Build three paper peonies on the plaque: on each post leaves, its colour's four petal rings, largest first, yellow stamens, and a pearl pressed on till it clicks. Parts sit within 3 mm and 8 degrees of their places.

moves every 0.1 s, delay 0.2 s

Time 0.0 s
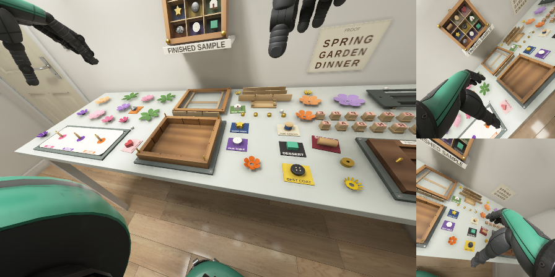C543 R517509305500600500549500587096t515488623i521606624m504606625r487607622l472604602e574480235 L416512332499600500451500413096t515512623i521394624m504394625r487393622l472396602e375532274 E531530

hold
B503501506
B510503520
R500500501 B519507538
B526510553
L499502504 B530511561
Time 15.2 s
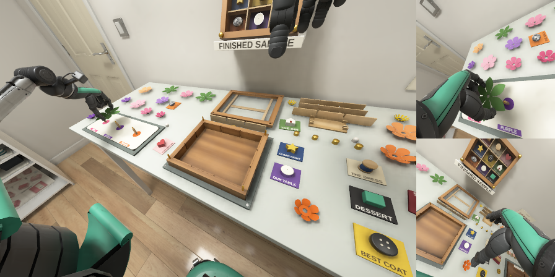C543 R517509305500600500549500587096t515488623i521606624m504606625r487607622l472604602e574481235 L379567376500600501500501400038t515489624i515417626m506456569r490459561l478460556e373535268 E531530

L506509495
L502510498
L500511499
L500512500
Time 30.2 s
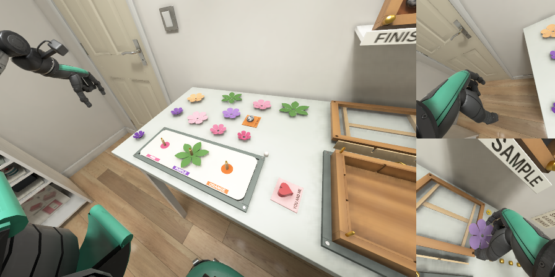C543 R622563309500600500562500578043t515507624i515585625m506544570r490541562l479539556e612519204 L378548377500600500500500400055t515501624i515406626m506456574r490460566l479461559e375532275 E531530

R446496509500487500500
R447497509500487500500e497492512
R447497509500488501500
R447497508500488501500
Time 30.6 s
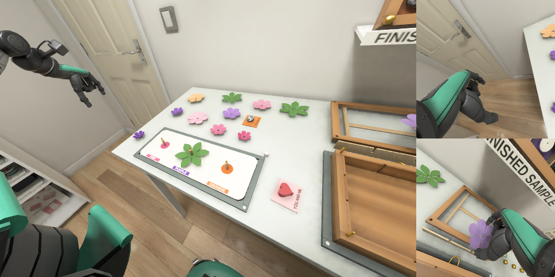C543 R600561313501600500547499588043t515507624i515585625m506544570r490541562l479539556e611517208 L378548377500600500500500400055t515501624i515406626m506456574r490460566l479461559e375532275 E531530

R447498508500487500500
R446498509500487500500
R446499509500488501500e491492524
R447499509500488501500
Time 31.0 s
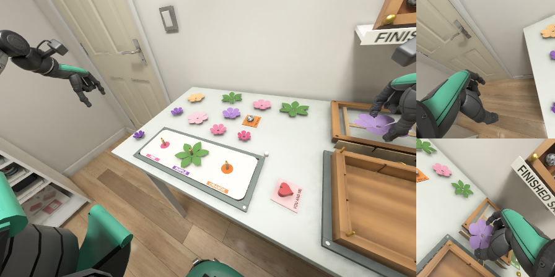C543 R577560316501600500530500595043t515507624i515585625m506544570r490541562l479539556e609514216 L378547377500600500500500400055t515501624i515406626m506456574r490460566l479461559e375532275 E531530

R447499509500487500500
R447500508500487500500
R447500508500488500500
R447500509500488501500
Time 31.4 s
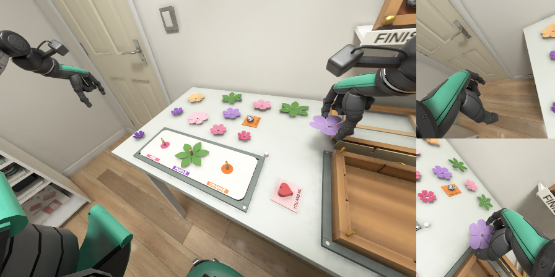C543 R554560320501600500512500599043t515507624i515585625m506544570r490541562l479539556e604512227 L379548377500600500500500400055t515501624i515406626m506456574r490460566l479461559e375532275 E531530

R447501509500488501500e481496528
R447501509501488501500e478495528
R447501509501487500500e477496527
R447502509500487500500
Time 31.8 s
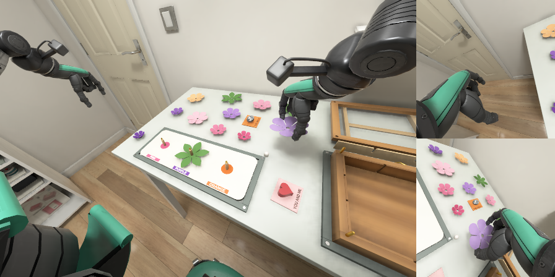C543 R531561323500600500494500600043t515507624i515585625m506544570r490541562l479539556e595510239 L379548377500600500500500400055t515501624i515406626m506456574r490460566l479461559e375532275 E531530

R447503508500488500500
R447503508500488500500
R447503508501488501500
R447503509501487501500
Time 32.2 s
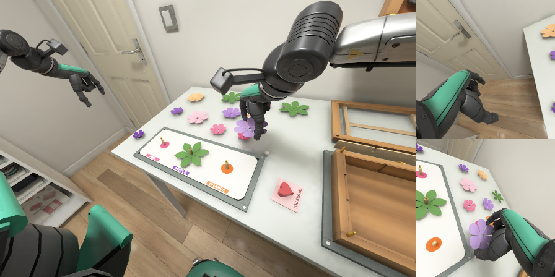C543 R508562326501600499476501597043t515507624i515585625m506544570r490541562l479539556e583510251 L378547377500600500500500400055t515501624i515406626m506456574r490460566l479461559e375532275 E531530

R447504509500487500500
R448505508500488500500
R451504508501489501500
R461503506501491501500
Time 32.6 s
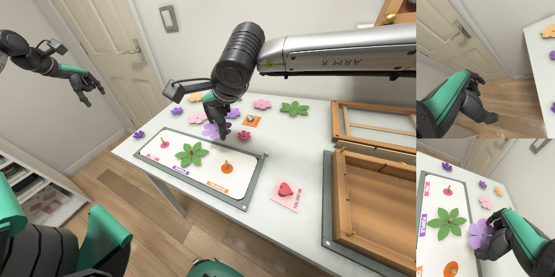C543 R485564330501600499458501591043t515507624i515585625m506544570r490541562l479539556e567513261 L378547377500600500500500400055t515501624i515406626m506456574r490460566l479461559e375532275 E531530

R474502504501494500500t499503500
R487501502501497500500
R494500501500499501500
hold
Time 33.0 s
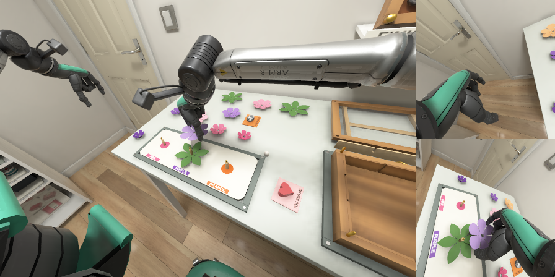C543 R473565332501600500449500586043t514507624i515585625m506544570r490541562l479539556e558515265 L378547377500600500500500400055t515501624i515406626m506456574r490460566l479461559e375532275 E531530

hold
R501500500
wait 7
R501499499
hold
Rt501503500
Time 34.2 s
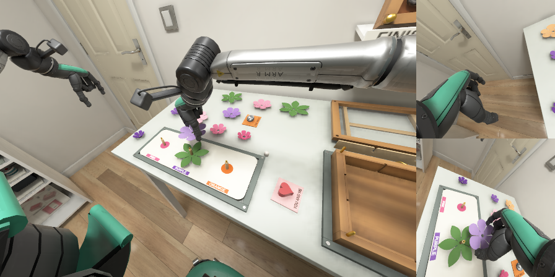C543 R472565332500600500449500586042t514507624i515585625m506544570r490541562l479539556e558515265 L378547377500600500500500400055t515501624i515406626m506456574r490460566l479461559e375532275 E531530

hold
R499500498
R496502489501500501500
R494504480502500501500
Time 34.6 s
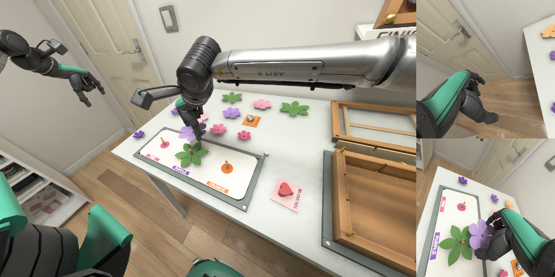C543 R473565332500600500449500586043t515507624i515585625m506544570r490541562l479539556e558515265 L378547377500600500500500400055t515501624i515406626m506456574r490460566l479461559e375532275 E531530

R493505478502500501500
R494506482
R496507489501500501500
R498508494
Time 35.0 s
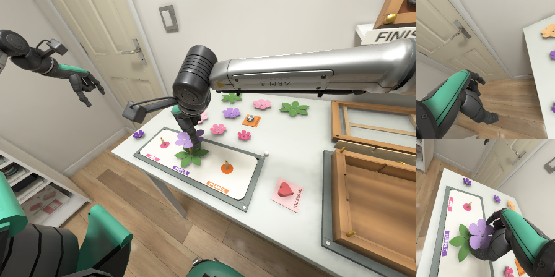C543 R470567324499600502449497586042t515507624i515585625m506544570r490541562l479539556e561514264 L378547377500600500500500400055t515501624i515406626m506456574r490460566l479461559e375532275 E531530

R499509497e502511502
R500510499e501514503
R500511500e501515503
R500511500e500515503
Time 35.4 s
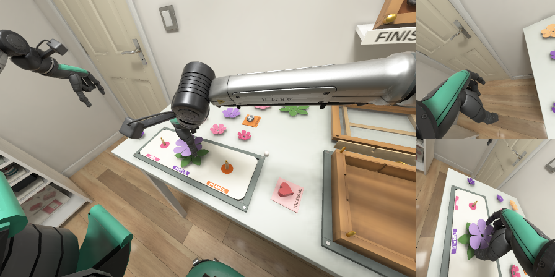C543 R469571322498600503449497586042t515507624i515585625m506544570r490541562l479539556e562518264 L378547377500600500500500400055t515501624i515406626m506456574r490460566l479461559e375532275 E531530

R500511500e501515502
R501510500e502512501
R501507499e501508501
hold
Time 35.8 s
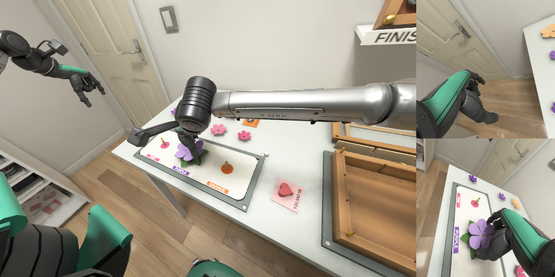C543 R469575322498600503449497586042t515507624i515585625m506544570r490541562l479539556e562524265 L379548377500600500500500400055t515501624i515406626m506456574r490460566l479461559e375532275 E531530

hold
hold
R500499500t500501500i500498500 L513500502500502500500t500497500i500501500
R501497500t500499500i500499500 L527502506500504500500t500494501i500504501m500500499r500499498l500500499
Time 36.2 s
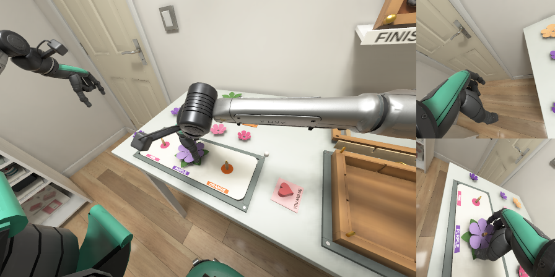C543 R469576322498600503449496586042t515508624i515585625m506544570r490541562l479539556e562524265 L378548377500600500500500400055t515501624i515406626m506456574r490460566l479461559e375532275 E531530

R505487498500502500500i500501500 L540504509500506500500t500498500i500501500m500500501r499500500l501500500
R512477495500504500500t500498500i500502500 L548504511500507500500t500496500i500502500m500501500r500500499l501500500
R527475490500507500500t500498500i500502500 L552505511500507500500t500497500i500502500m500500498r500500498l500500498
R541479485499510500500t500495500i500504500m500500501r500500501l500500501 L553506511500507500500t500501500i500499500m501500500r500500501l500500501
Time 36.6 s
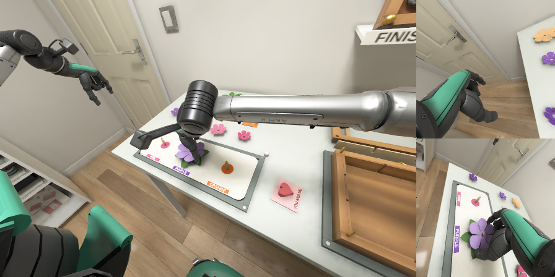C543 R471573321498600503451497587044t515507624i515588625m506544570r490541562l479539556e564522264 L391549380500600500494500400050t515497624i515408626m506456574r490460565l479461559e377531279 E531530

R550484482499512500500t500491500i500509500m500500503r500500502l500500502 L553506511500507500500i500499499m500500501r500500501l500500501
R552487481499513500500t500493500 L553507512500508500500
R552488481499513500500m500500503r500500502l500500502 L553508512500508500500
R551488481499513499500r500500502 L552508512500508500500
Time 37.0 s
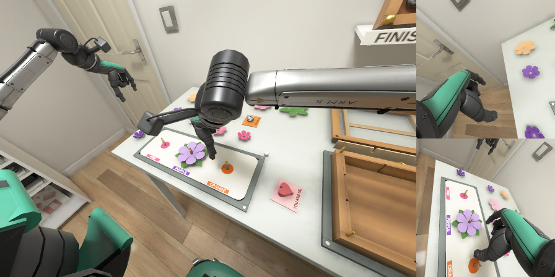C543 R488565316498600503464497593054t515500624i515593625m506543572r490541563l479539558e580517256 L413552385500600500483500401049t515497624i515408625m506457574r490460566l479461560e381530287 E531530

R551489481499514499500 L552508511500507500500
R552489481499514500500r500499501 L552509511501507499500
R552489481499513500500 L552509512501507499500
R552489481498513499500 L552510512500507500500e523498524
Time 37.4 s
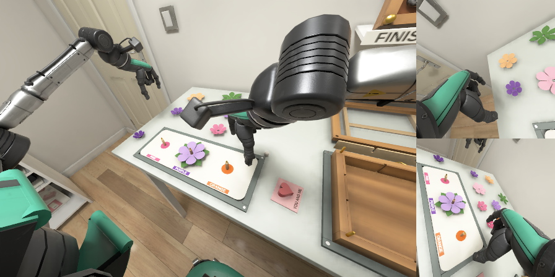C543 R510560308498600503484497599057t515498624i515596625m506543574r490541565l478539559e595515242 L436556390499600500472499404050t515497624i515408625m506457574r490460566l479461560e389531298 E531530

R552489481498513499500 L551510512500508500500
R552488481499513500500 L551510512501508500500
R552490481499514500500 L551513511500507500500
R552491481499514499500 L552512511500507499500
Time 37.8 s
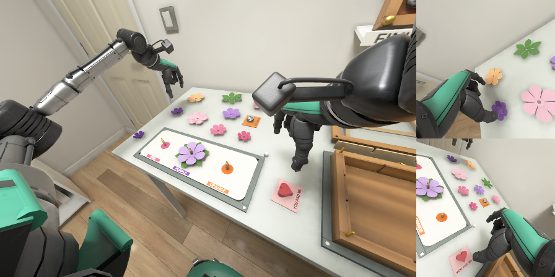C543 R532556300499600502503498600057t515498624i515596625m506543574r490540566l478539559e606516225 L458560396500600500461500408050t515498624i515408625m506457574r490460566l479461560e400531309 E531530

R552491481499513499500 L551513511501507499500
R552491481499513499500e509503458 L551513511501507500500
R552493481499513499500e506505458 L551513511501507500500
R552493481499514499500e505506461 L551514512501507500500
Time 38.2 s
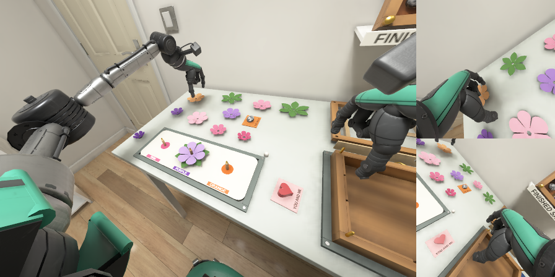C543 R555552293499600501523499597057t515498624i515596625m506543574r490540566l478539559e612518206 L480566400500600500452500413050t515498624i515408625m506457574r490460566l479461560e415532318 E531530

R551494481499513500500 L550514512500507500500
R548494482499513500500 L547514511500507499500e546501509
R539496486499510499500 L537511508501505499500
R528497490499507499500 L524507506501503500500
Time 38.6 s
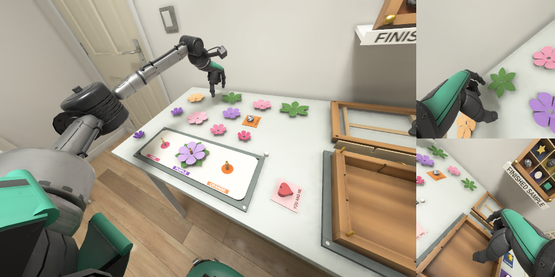C543 R577549285499600501541500591057t515498624i515596625m506543574r490540566l478539559e613521190 L502572405500600499442499418050t515498624i515408625m506457574r490460566l479461560e435533323 E531530

R514498494500504500500 L512504503501502500500
R504499498 L505501502
L501500501
hold
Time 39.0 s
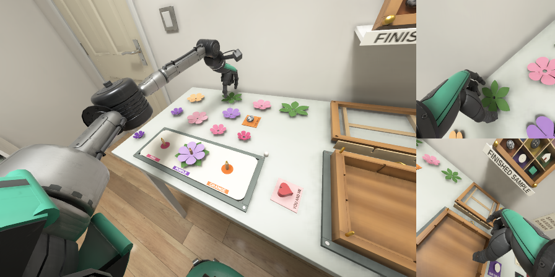C543 R587548281500600500550500587057t515498624i515596625m506543574r490540566l478539559e612523185 L511575408500600500439500421050t515498624i515408625m506457574r490460566l479461560e442533324 E531530

hold
hold
hold
L500510500499501500500
L500520500498501501500
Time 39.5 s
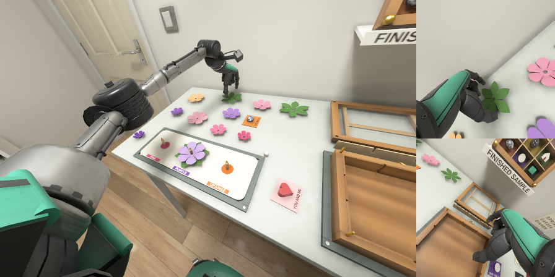C543 R587548282500600500549500587057t515498624i515596625m506543574r490540566l478539559e612523186 L512575408500600500439500421050t515498624i515408625m506457574r490460566l479461560e443534324 E531530

L500522500
L500517500
L500509500
Li500500501
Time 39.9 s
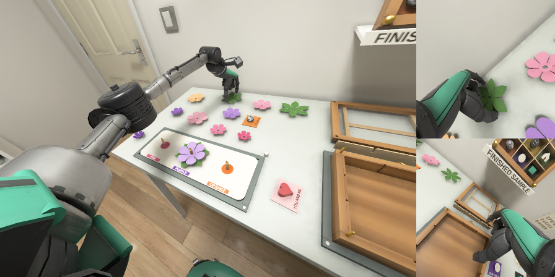C543 R587548282500600500549500587057t515498624i515596625m506543574r490540566l478539559e612522185 L511583408499600498438498422050t515498624i515408625m506457574r490460566l479461560e444537324 E531530

hold
R501500501
Lt500497500i500503500
Lt500492500i500508500
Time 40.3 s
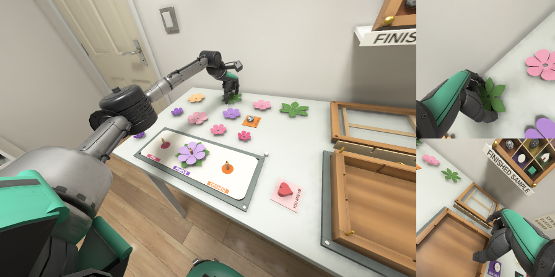C543 R587548282500600500549500587057t515498624i515596625m506543574r490540566l478539559e613523186 L512583408500600499438500422050t515498624i515409626m506457574r490460566l479461560e444537324 E531530

L499504500t500488500i500511500
L499504500t500489500i500512500
Lt500499500i500502500
Lt500497500i501505500m500500498r500500498l500500498
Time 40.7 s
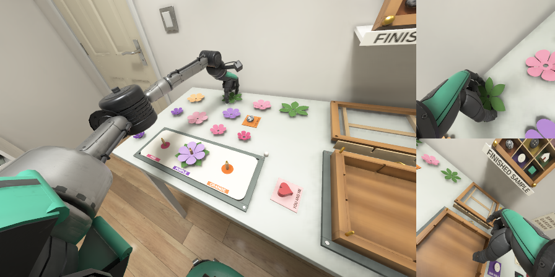C543 R587548282500600500549500587057t515498624i515596625m506543574r490540566l478539559e612523186 L512583408500600499438500422041t515491624i515412625m506457574r490460566l479461560e444537324 E531530

Lm500500497r500500497
Lm500500497l500500497
L499503500m500500497r500500497
L499495499
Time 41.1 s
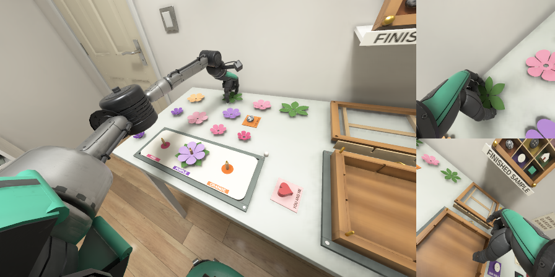C543 R587548282500600500549500587057t515498624i515596625m506543574r490540566l478539559e612523186 L512583408500600499438499422039t515489624i515413625m506457572r490460563l479461558e444537324 E531530

L496486496t500497500m500500498r500499498l500499498
L485481486500502500500t500496500i500505500
L471483474500505500500m500500499e450495495
L461486466500506500500e439495489
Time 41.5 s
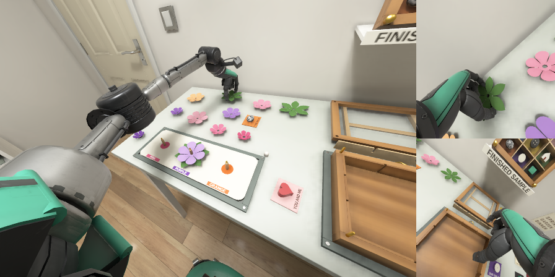C543 R587548282500600500549500587057t515498624i515596625m506543574r490540566l478539559e612522185 L509579405499600499437499422038t515489624i515415625m506457569r490459561l478460555e438536324 E531530

L458487463500507500500
L458488462499507500500
L458487461499507500500
L458487461499507500500
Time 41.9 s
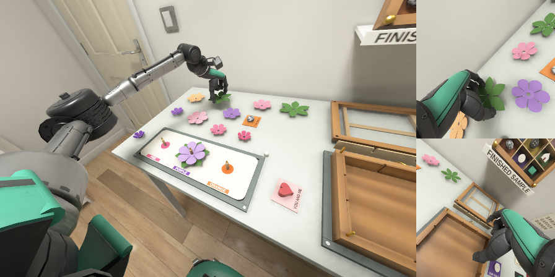C543 R587548282500600500549500587057t515498624i515596625m506543574r490540566l478539559e613523185 L495574393499600500431500428037t515489625i515416625m506457569r490459561l478460555e420534320 E531530

L458489461499507500500
L457491462499507500500
L457492462499507500500
L457493461499508500500
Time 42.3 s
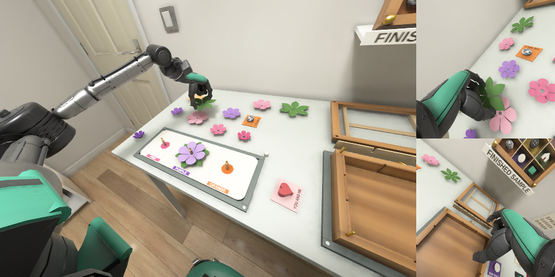C543 R587548282500600500549500587057t515498624i515596625m506543574r490540566l478539559e612523185 L475568375500600500424500435037t515489625i515416625m506457569r490459561l478460555e394533304 E531530

L458495461499508500500
L458496462500507500500
L460497464500507500500e474497452
L468499470499505500500e484501464
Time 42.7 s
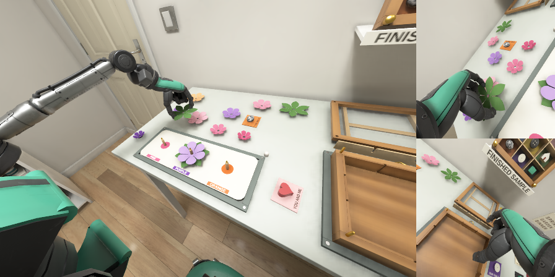C543 R587548282500600500549500587057t515498624i515596625m506543574r490540566l478539559e612523185 L457566359500600501417500444037t515489625i515416625m506457569r490459561l478460555e380530285 E531530

L478500479499504500500
L487500489
L494500496499501500500
hold
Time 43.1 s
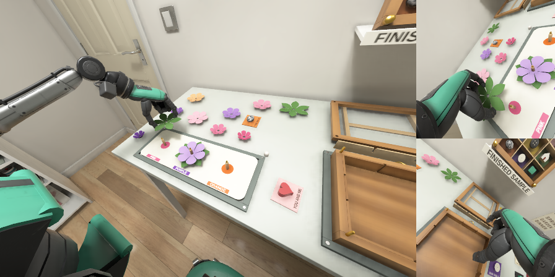C543 R587548282500600500549500587057t515498624i515596625m506543574r490540566l478539559e613523186 L447566349500600501414500448037t515489625i515416625m506457569r490459561l478460555e375530273 E531530

hold
hold
L500499499
hold
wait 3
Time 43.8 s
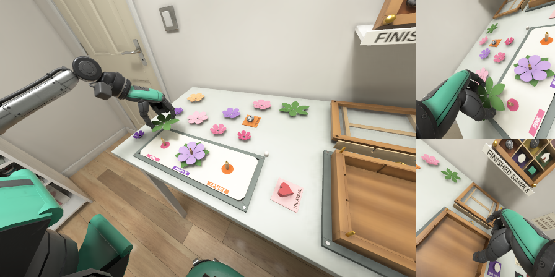C543 R587548282500600500549500587057t515498624i515596625m506543574r490540566l478539559e613523186 L446566349500600500414500449037t515489625i515416625m506457569r490459561l478460555e375530272 E531530

L500500500
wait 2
L497503488499501499500
L495505476
L494507473498501499500
L495507478
L496509487
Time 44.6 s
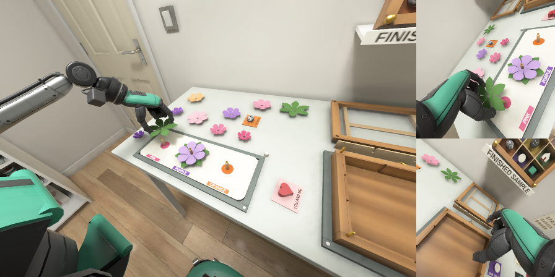C543 R587548282500600500549500587057t515498624i515596625m506543574r490540566l478539559e612523185 L445567342501600499414500450037t515489625i515416625m506457569r490459561l478460555e373530268 E531530

L498509494499500499500
L500510498
L500510499
L500513499
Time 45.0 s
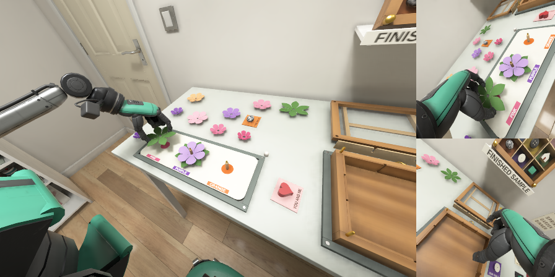C543 R587548282500600500549500587057t515498624i515596625m506543574r490540566l478539559e612523186 L444571337502600497413501450037t515489625i515416625m506457569r490459561l478460555e372529261 E531530

L500514500
L500516500
L500515501
L500509500
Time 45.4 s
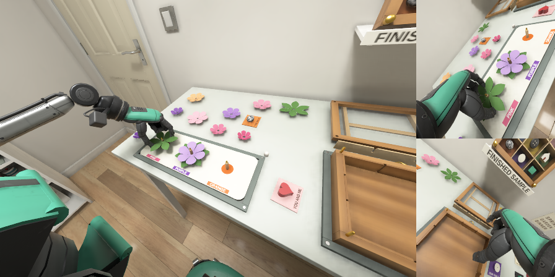C543 R587548282500600500549500587057t515498624i515596625m506543574r490540566l478539559e613523186 L444578337502600497413500450037t515488625i515416625m506457569r490459561l478460555e372529260 E531530

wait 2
Lt500497500i500503500l501500501
Lt500503500i500497500m500500502r500500502l500500502
Lt500510500i500492500m500500505r500502503l501502503
Lt500512500i500490500m500500505r500502503l500502503
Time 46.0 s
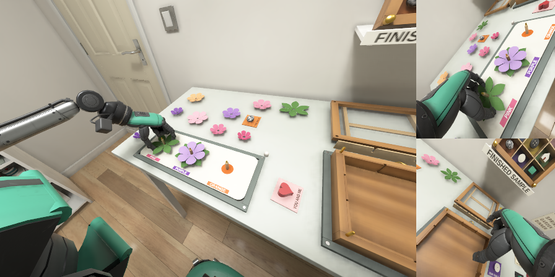C543 R587548282500600500549500587057t515498624i515596625m506543574r490540566l478539559e612523186 L444580337502600497413500450037t515489625i515416625m506457569r490459561l479460556e372529261 E531530

Lt500511500i500491500r500500502l500501502
Lt500505500i500496500r500500502
Lt500501500l500499501
Li500501500r500500501
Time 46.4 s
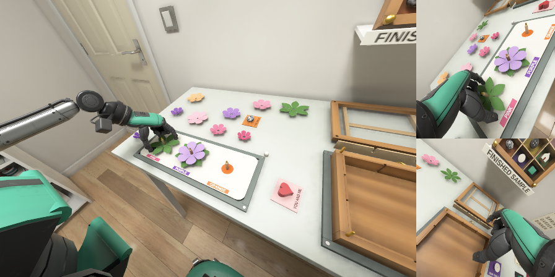C543 R587548282500600500549500587057t515498624i515596625m506543574r490540566l478539559e612523186 L444580337502600497413500450056t515502625i515405625m506457574r490460565l478462559e372529261 E531530

L499494500
L499486500
L504478506500501500500
L513473516500503501500
L521478527501506501500
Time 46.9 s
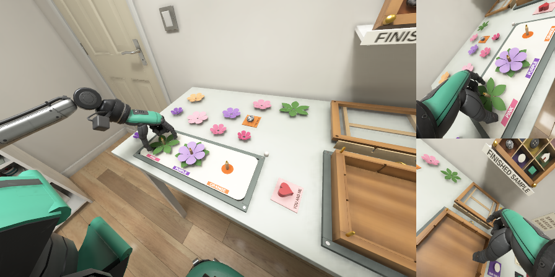C543 R587548282500600500549500587057t515498624i515596625m506543574r490540566l478539559e613523186 L444576337502600497413501450054t515501625i515406625m506457574r490460566l478461559e372529262 E531530

L528490536501508500500
L531501541501509500500
L532507542501508500500
L532510542502508500500
